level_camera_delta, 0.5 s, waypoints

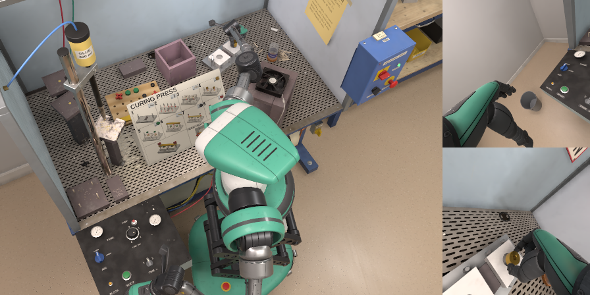R 125 1682 1630, 1 100 0, 37 0 93, 14, tips 15 27 124, 15 66 125, 6 45 63, -10 42 56, -22 42 51. L -192 1503 350, 0 100 0, 99 0 17, 96, tips 15 12 123, 21 -106 124, 4 -106 125, -13 -107 122, -28 -104 102. Base. Camera 1758, 3 86 52, 100 -4 0

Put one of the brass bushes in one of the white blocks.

R497507501500500500486t501515496i502486495m500500500r500499501l501499501 L500500500 B500500500
